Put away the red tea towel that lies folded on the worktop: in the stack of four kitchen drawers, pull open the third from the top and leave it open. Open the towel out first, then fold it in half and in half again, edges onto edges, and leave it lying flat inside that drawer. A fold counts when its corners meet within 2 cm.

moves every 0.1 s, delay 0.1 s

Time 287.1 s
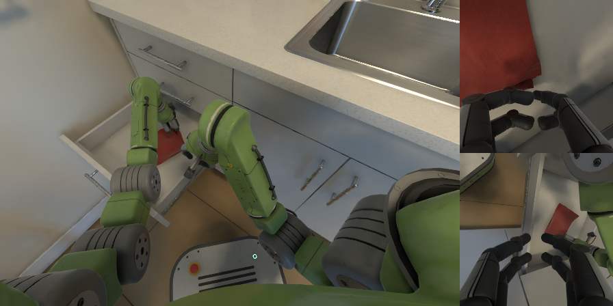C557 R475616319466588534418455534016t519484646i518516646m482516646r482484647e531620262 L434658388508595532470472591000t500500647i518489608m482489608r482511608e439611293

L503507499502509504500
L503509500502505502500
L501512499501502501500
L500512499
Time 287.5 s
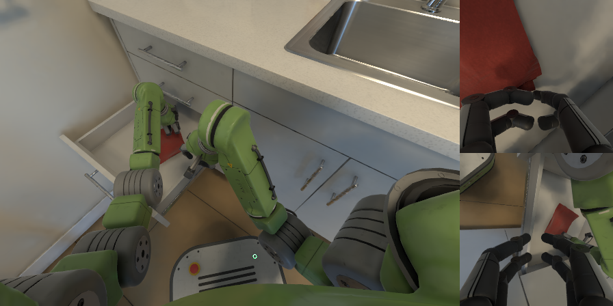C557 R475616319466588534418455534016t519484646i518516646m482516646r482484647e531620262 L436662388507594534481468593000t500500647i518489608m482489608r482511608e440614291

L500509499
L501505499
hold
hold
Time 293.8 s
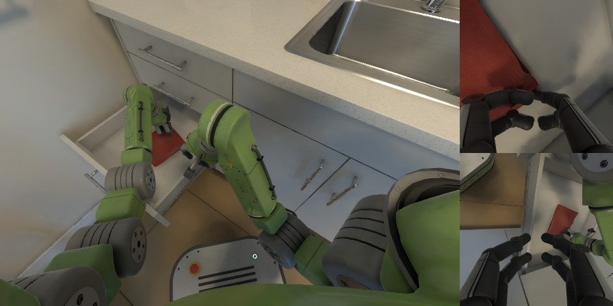C557 R475616319466588535418455534016t519484646i518516646m482516646r482484647e531620263 L425665391507594534481468593000t500500647i518489608m482489608r482511608e436611294

L500485499t501500501
L499481498t500499500
L493480497501501498500
L487482495501502495500t499499499
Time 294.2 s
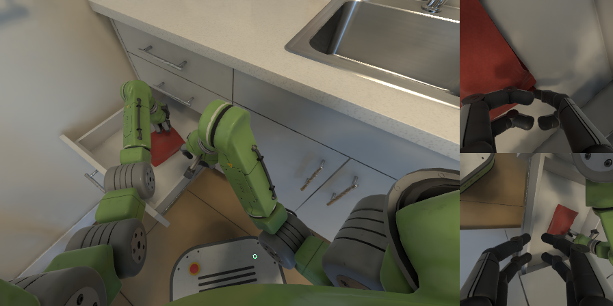C557 R475616319466588534418455534016t519484646i518516646m482516646r482484647e531620262 L425660390507594534481468593000t501501648i518489608m482489608r482511608e436610294

L476485490501503491500
L468488486502504488500
L461490483503505486500
L459490483503505485500
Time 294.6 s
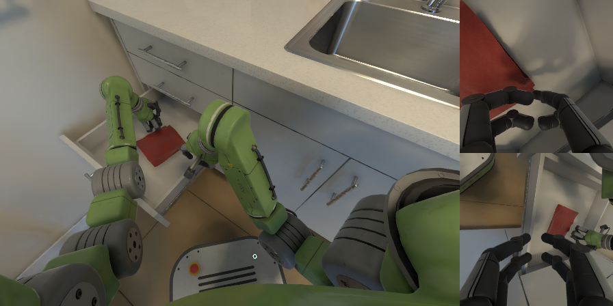C557 R475616319466588534418455534016t519484646i518516646m482516646r482484647e531620262 L417654387518592535481468593000t500500647i518489608m482489608r482511608e428609292

L459489483503505484500
L460489483503505485500
L464491484503505486500
L468491486503504488500
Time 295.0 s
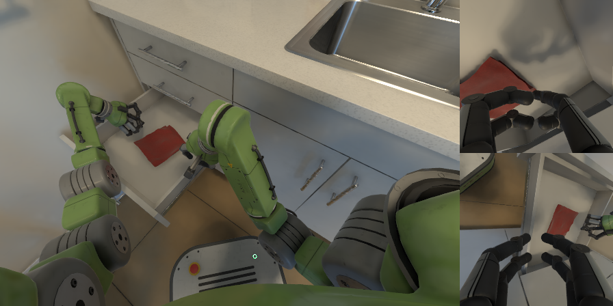C557 R475616319466588534418455534016t519484646i518516646m482516646r482484647e531620262 L401650380540584537481468593000t500500647i518489608m482489608r482511608e414604290

L478494490502503492500
L486495493501502495500
hold
L499498498
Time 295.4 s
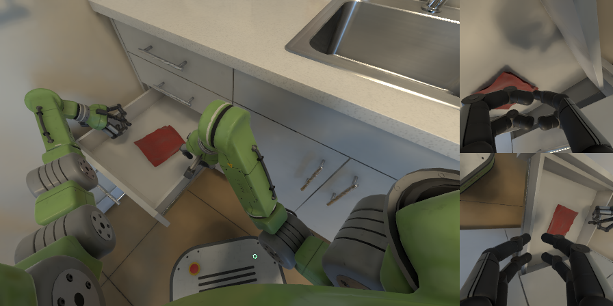C557 R475616319467588535417455534016t519484646i518516646m482516646r482484647e531620262 L391647376552577537481468593000t500500647i518489608m482489608r482511608e404597290

hold
hold
L501499500499498500500
L502499500499496499500
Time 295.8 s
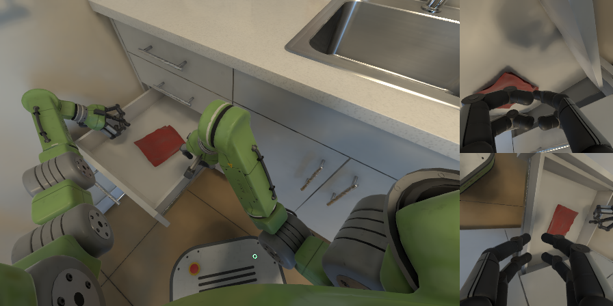C557 R475616319467588535417455534016t519484646i518516646m482516646r482484647e531620262 L390647375553577537481468593000t500500647i518489608m482489608r482511608e404597290

L504498499498492499500
L506498498496487499500
L507498498495484499500
L508498499495482498500
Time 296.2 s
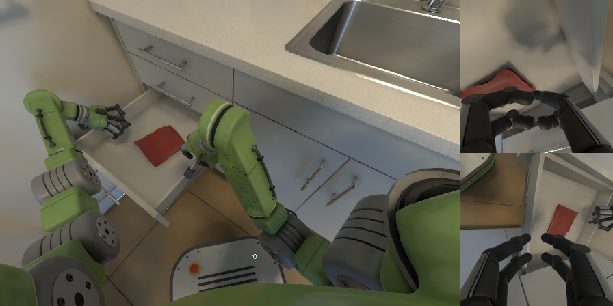C557 R475616319467588534417455534016t519484646i518516646m482516646r482484647e531620262 L392647375548577541468472590000t500500647i518489608m482489608r482511608e406600288

L509498499495481498500
L508498499495481498500
L508498499495481498500
L508497499495481498500
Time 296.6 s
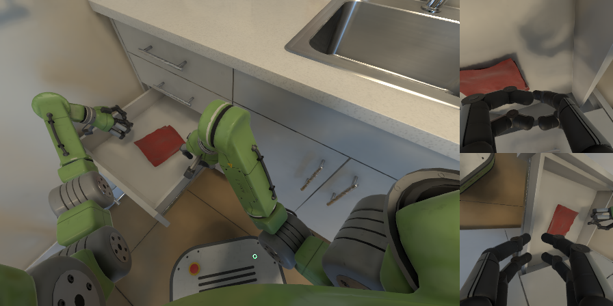C557 R475616319467588534417455534016t519484646i518516646m482516646r482484647e531620262 L394646375539579547444480580000t500500647i518489608m482489608r482511608e412607283

L508498499494481498500
L508498499494481498500
L509498499495481498500
L508498499495480498500
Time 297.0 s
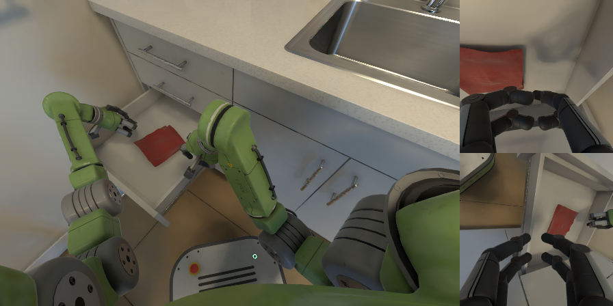C557 R475616319467588534417455534016t519484646i518516646m482516646r482484647e531620263 L397646375528582549424487563000t500500647i518489608m482489608r482511608e418610280

L508497500495481498500
L508497500495481498500
L508497500495481498500
L508498499494481498500
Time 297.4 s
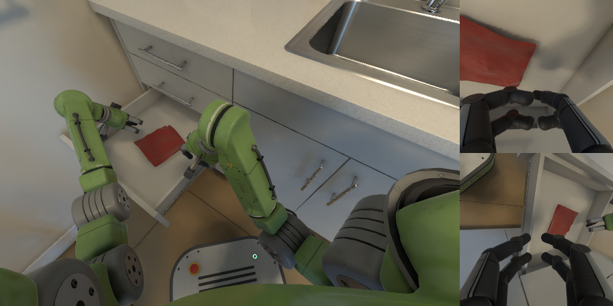C557 R475616319467588534417455534016t519484646i518516646m482516646r482484647e531620263 L400646375516585550409494540000t500500647i518489608m482489608r482511608e423612278

L508498499494481498500
L508498499494481498500
L508498500495481498500
L507497500495481498500e508498505
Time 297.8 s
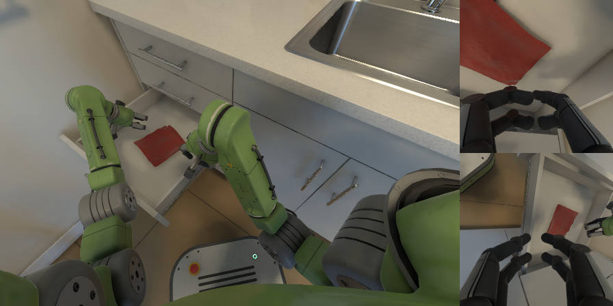C557 R475616319467588534418455534016t519484646i518516646m482516646r482484647e531620263 L402645375506589546401499515000t500500647i518489608m482489608r482511608e427611278

L507498499494481498500e507497506
L508497500494481498500
L508498500495480498500
L508498500495480498500
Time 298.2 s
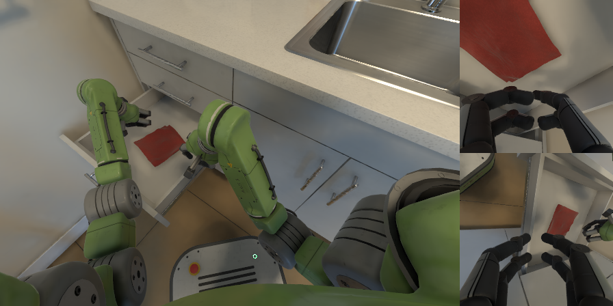C557 R475616319467588534418455534016t519484646i518516646m482516646r482484647e531620263 L405644375497592539401502487000t500500647i518489608m482489608r482511608e430610280

L507498500494481498500
L507497500494481498500
L507497500495481498500
L508498500495481498500
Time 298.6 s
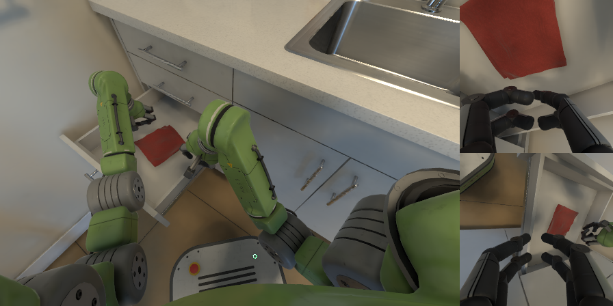C557 R475616319467588535418455534016t519484646i518516646m482516646r482484647e531620262 L408644375490595530408503460000t500500647i518489608m482489608r482511608e433605284

L507498500495481498500
L507497500495481498500
L506497500495483498500
L506498500495485498500
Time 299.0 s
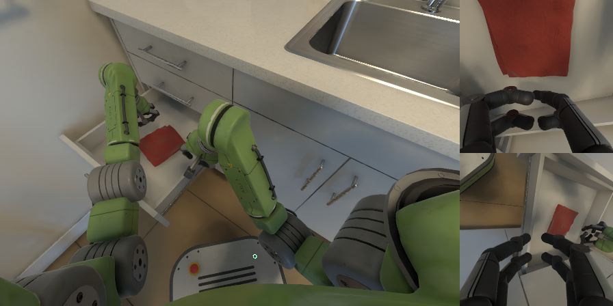C557 R475616319467588535418455534016t519484646i518516646m482516646r482484647e531620262 L410643375486597520422502437000t500500647i518489608m482489608r482511608e435600288

L504499499497489499500
L503499499498493500500
hold
hold
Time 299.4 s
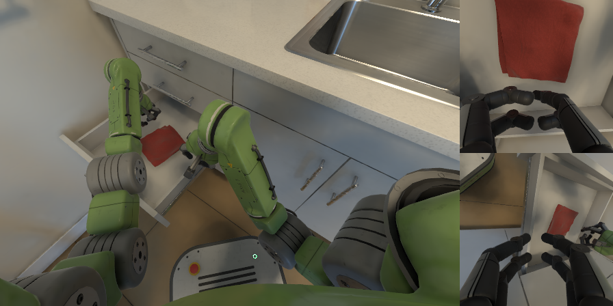C557 R475616319466588535418455534016t519484646i518516646m482516646r482484647e531620262 L412643375485598514432500427000t500500647i518489608m482489608r482511608e436596292

hold
Lt501506502i500498505m500498504r500502504
Lt505532507i500483523m500483523r500517523
Lt511565501i500447533m500447533r500553533
Lt514583485i500419518m500419518r500581518
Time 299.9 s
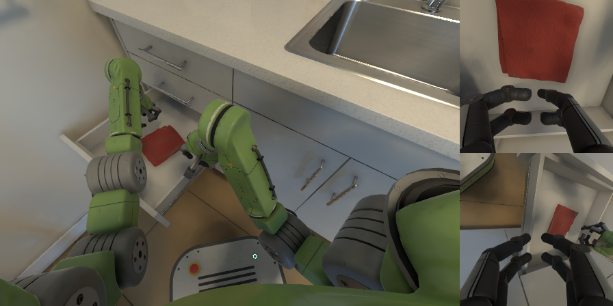C557 R475616319466588534418455534016t519484646i518516646m482516646r482484647e531620262 L412643375485598513432499427022t503519652i518481623m482481623r482519623e436596292

Lt512568475i500426497m500426497r500574497
Lt507539478i500456486
Lt504516488i500483490m500483490r500518490
Lm500494496r500506496
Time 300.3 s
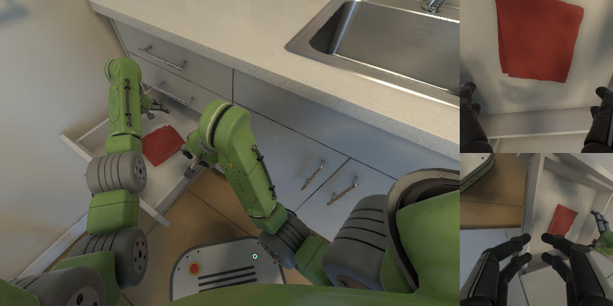C557 R475616319466588534418455534016t519484646i518516646m482516646r482484647e531620262 L412643375485598513432499427126t517598630i518401631m482402631r482598631e436596292

Lt501502498
L500502499t501494505i500506504m500506504r500492505
L500506499t500490508i500510506m500506504r500489507
L500511499t500496503i500505503m500506503r500495503
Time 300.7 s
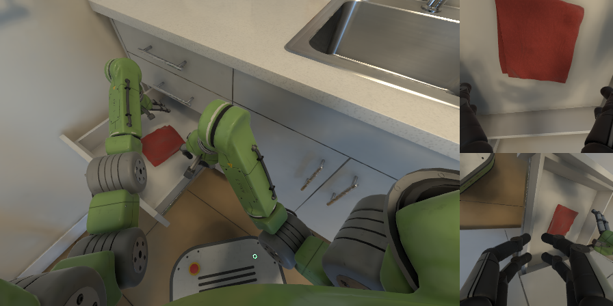C557 R475616319466588534418455534016t519484646i518516646m482516646r482484647e531620262 L412644375485598513432499427126t518598630i518401631m482401631r482598631e436596292

L501515500t500495504i500505503m500505503r500495503
L501516499t500498502i500504502m500505503
L500514499t500494503i500508504m500506504r500493504
L500509499t500499501i500501501m500502501r500499500
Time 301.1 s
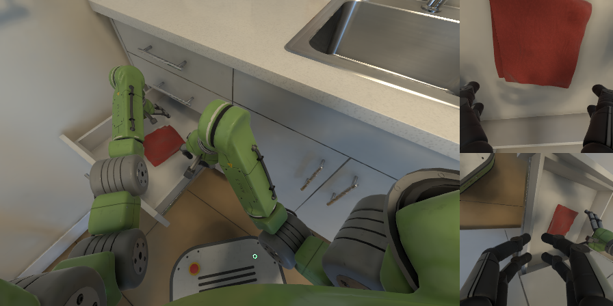C557 R475616319466588534418455534016t519484646i518516646m482516646r482484647e531620262 L412650375485598513432499427126t518591635i518408635m482408635r482592635e436598291

L500504500i500499500
Li500498499r500502499
hold
hold
L500504499
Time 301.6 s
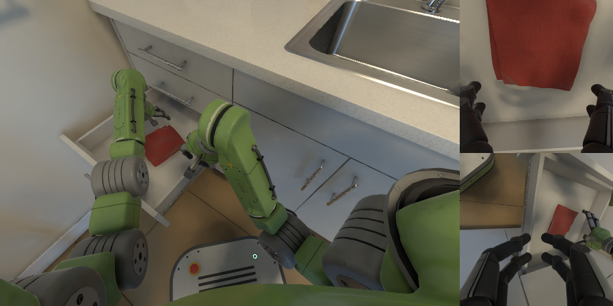C557 R475616319466588534418455534016t519484646i518516646m482516646r482484647e531620262 L412652375485598513432499427126t518591636i518409635m482409635r482591635e436600291

L500511499
L500520499
L500525499
L500524499
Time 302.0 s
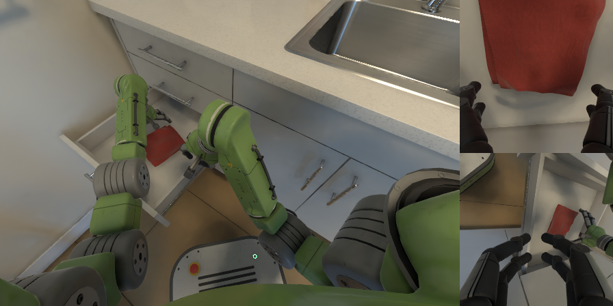C557 R475616319466588534418455534016t519484646i518516646m482516646r482484647e531620262 L412658375485598513432499427126t518591636i518409635m482409635r482591636e436601291

L500518499
L500513500
L500509499
L500505499
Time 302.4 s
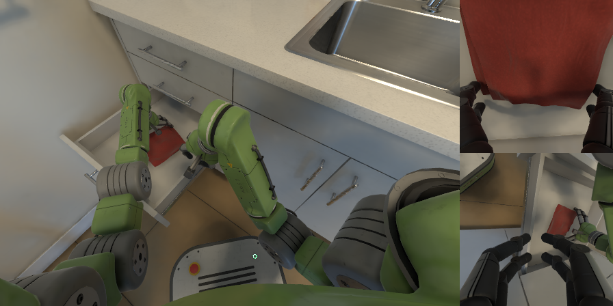C557 R475616319466588535418455534016t519484646i518516646m482516646r482484647e531620262 L411665375485598513432499427126t518591636i518409635m482409635r482591636e436605291

hold
hold
Lt500498502i500503502m500502502r500497502
L500498499t500495503i500507504m500506504r500492504
Lt500497502i500502502m500502502r500497502
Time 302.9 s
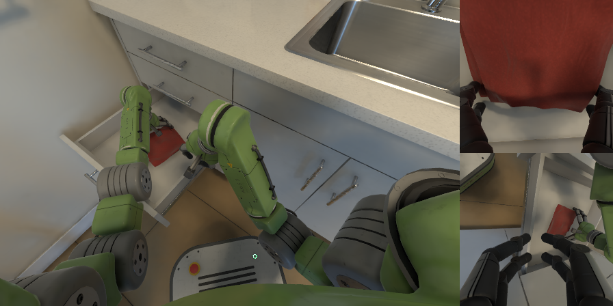C557 R475616319466588534418455534016t519484646i518516646m482516646r482484647e531620262 L411666374485598513432500427126t518590637i518409635m482410636r482590636e436605290

L499498498t500493503i500508504m500509504r500492504
L499498498t500482508i500526510m500526510r500475510
L499498498t500470510i500545512m500545511r500455511
Lt500471508i500545509m500544508r500456508
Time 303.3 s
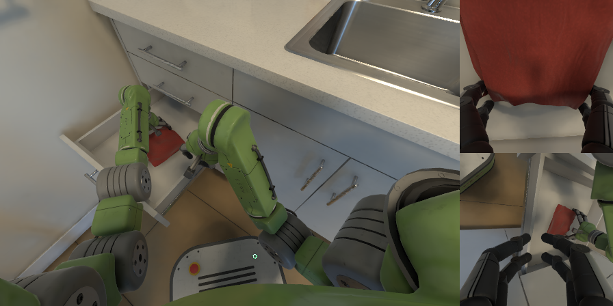C557 R475616319466588535418455534016t519484646i518516646m482516646r482484647e531620263 L411665374485598514432500427126t518579642i518422642m482427644r482573644e436605290

Lt500471508i500539508m500534506r500466506
Lt500484504i500519506m500510503r500490503
Lt500494501i500503502m500491500r500509500
Lt501491496i500503496m500490495r500510495
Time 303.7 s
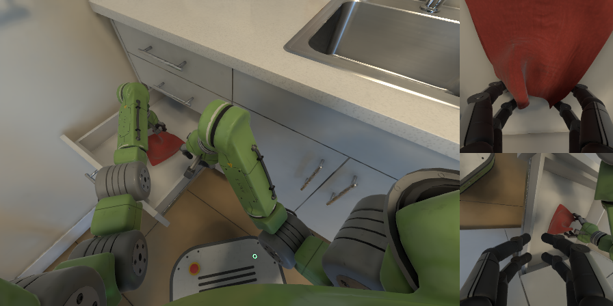C557 R475616320466588535418455534016t519484646i518516646m482516646r482484647e530620263 L411663375486598514432501427089t518554650i518450651m482463652r482538652e435604291

L499511497t501496496i500499496m500489495r500511495
hold
hold
Lt500498500i500503500m500499499r500501499
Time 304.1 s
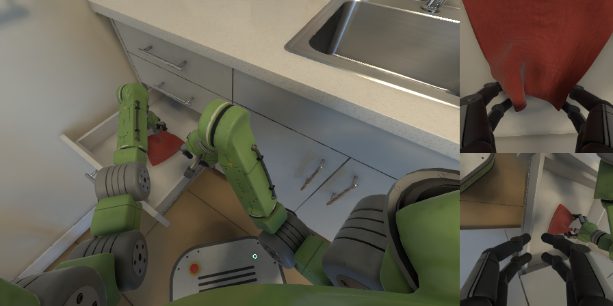C557 R475616320466588535418455534016t519484646i518516646m482516646r482484647e530620263 L410664375486598514432501427088t518551646i518447646m482451647r482549647e435605291

hold
L501508498i500502501
L501513497t500509501i500493501m500490500r500510500
L501518496t500504501i500501501m500497500r500502500
L501519496498499501500t500507500i500494501m500493500r500507500
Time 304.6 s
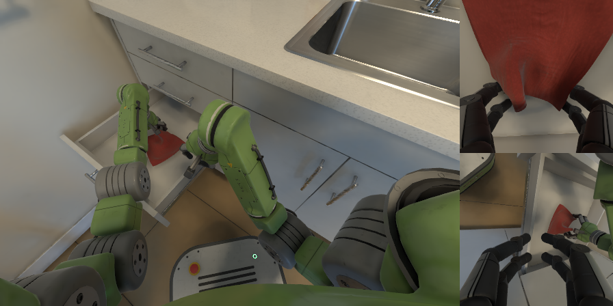C557 R475616320466588535418455534016t519484646i518516646m482516646r482484647e530620263 L410664375486598514432501427089t518552646i518447646m482449647r482551647e435605291

L501520496t500514500i500487500m500490500r500510500
Lt501521499i500478500m500484500r500516500
Lt501526496i500469497m500482499r500518499
L501520496t501521492i500459490m500483496r500518496
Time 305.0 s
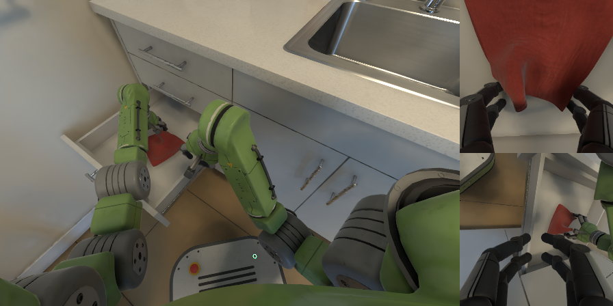C557 R475616320466588535418455534016t519484646i518516646m482516646r482484647e530620264 L410664376486598514432501426096t518560647i518448646m482439647r482561647e434605292

Lt500515491i500460482m500483492r500517492
R500500501 L501514497t501513490i500477483m500487492r500513492
Lt501506495r500508494
R500499499 L500506497t501502499i500498497m500495497
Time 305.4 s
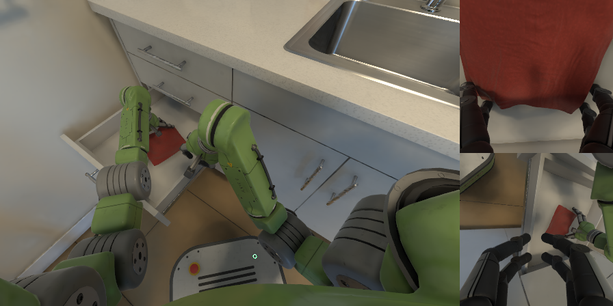C557 R475616320466588534418455534016t519484646i518516646m482516646r482484647e530620263 L411667374485598512432499426126t518590636i518400631m482416641r482584641e435605291

Lt500496502i500503501m500498498
Lt500492505i500502501m500505502r500494503
R500500499 Lt500484509i500514510m500519509r500480509
L500504498t500474513i500529517m500536512r500463512
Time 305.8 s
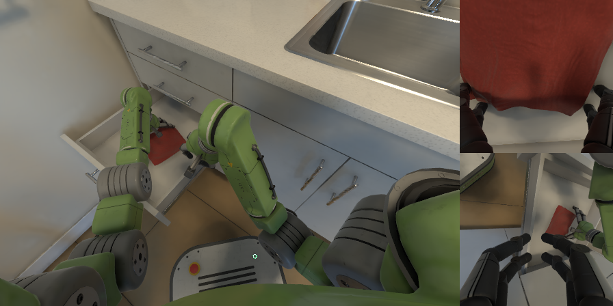C557 R475616320466588535418455534016t519484646i518516646m482516646r482484647e530620263 L411668374485598512432499426126t518593633i518399630m482412637r482588638e435606291

Lt500462514i500546521m500553510r500447508
Lt500462512i500547515m500551507r500451505
Lt500471510i500535509m500531505r500470504
Lt500479507i500525507m500505502r500497501
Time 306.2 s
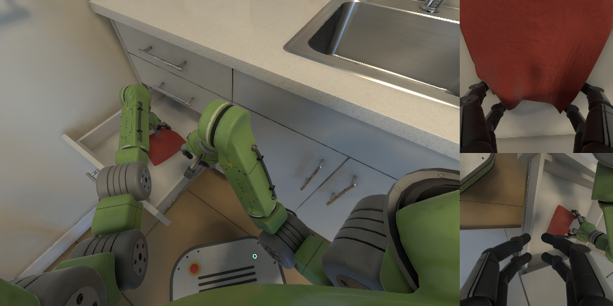C557 R475616320466588535418455534016t519484646i518516646m482516646r482484647e530620263 L410665375484598514432499426126t518575643i518420643m482448649r482549650e435605292

Lt500474501i500524505m500500496r500501496
Lt501472500i500521504m500498495r500502495
Lt501476499i500518503m500497496r500503496
Lt501487500i500510502m500489499r500511499
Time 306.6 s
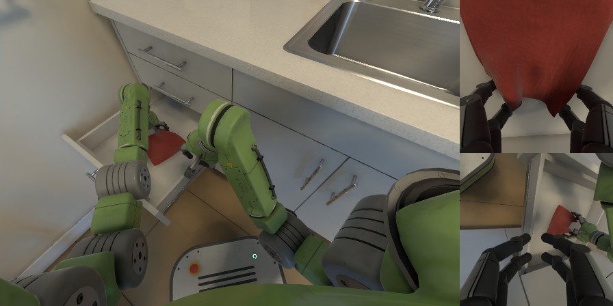C557 R475616320466588535418455534016t519484646i518516646m482516646r482484647e530620264 L410664375485598513432500426113t518561647i518432646m482467648r482532648e435604292

Li500508501m500489500r500512500
Lt501491500i500510501m500493499r500508500
hold
hold
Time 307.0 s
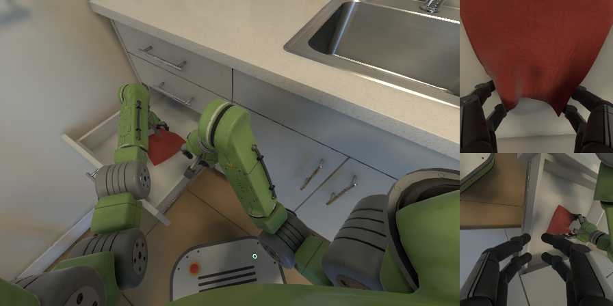C557 R475616320466588535418455534016t519484646i518516646m482516646r482484647e530620264 L410664375485598513432500426107t518555646i518432645m482456647r482543647e435604292

hold
L501517496t500494502i500509503m500497501r500502500
L501516496t500509501i500497500m500481499r500519499
Lt500529494i500481494m500460492r500540492
Lt501537488i500474490m500455487r500546487
Lt501534485i500476488r500533487
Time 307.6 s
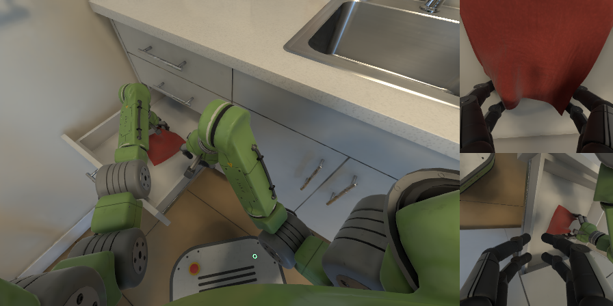C557 R475616320466588535418455534016t519484646i518516646m482516646r482484647e530620263 L410665375485598512432499426120t518563646i518427643m482439646r482561646e435604292

L500509498t501519487i500487492m500484492
Lt501510491i500494496
Lt501504495
Lt500497502i500497498
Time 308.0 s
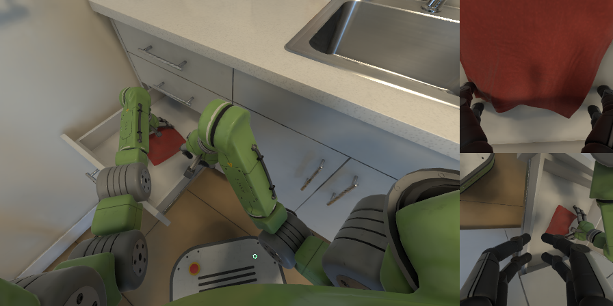C557 R475616319466588534418455534016t519484646i518516646m482516646r482484647e531620263 L411667374486598513432500426126t519597632i518404632m482407635r482593634e435606290

Lt499495504i500499499
L501502499t499496504i500501500
Lt500499501i500501500m500501501r500497502
L501501498t500495503i500508506m500509505r500490506
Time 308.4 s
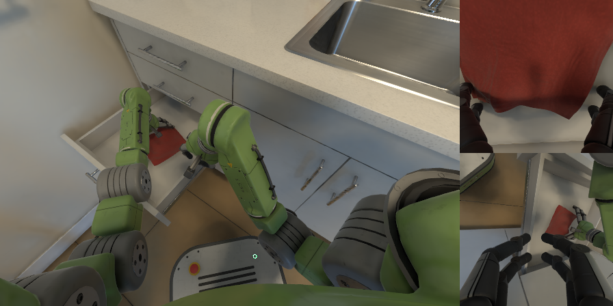C557 R475616319466588535418455534016t519484646i518516646m482516646r482484647e531620263 L411668374486598513432500426126t518596631i518401631m482406634r482593634e435606290

L500498498t500490505i500515509m500516508r500482509
L500493499t500491505i500514509r500486507
L500487499t500496503i500510506m500506503r500494503
L500482499t500507497i500496497m500487493r500515492
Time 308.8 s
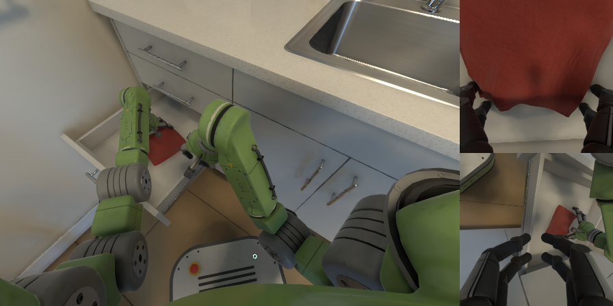C557 R475616319466588534418455534016t519484646i518516646m482516646r482484647e531620263 L411666374486598513432500426126t518587636i518409636m482419641r482579642e435605290

L500478500501500500500
L499481500
hold
hold
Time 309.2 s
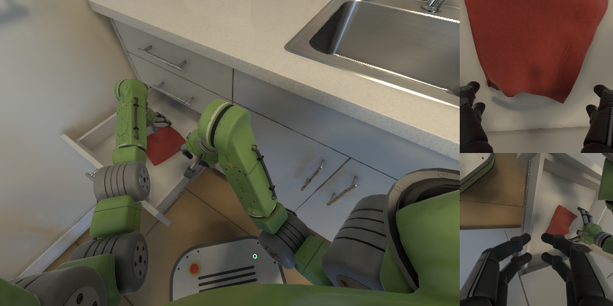C557 R475616319466588534418455534016t519484646i518516646m482516646r482484647e531620262 L411659374485598514432500426126t518594633i518407634m482408635r482592635e435603290

hold
L500496500501500499500
L499492501
L494487503504500497500
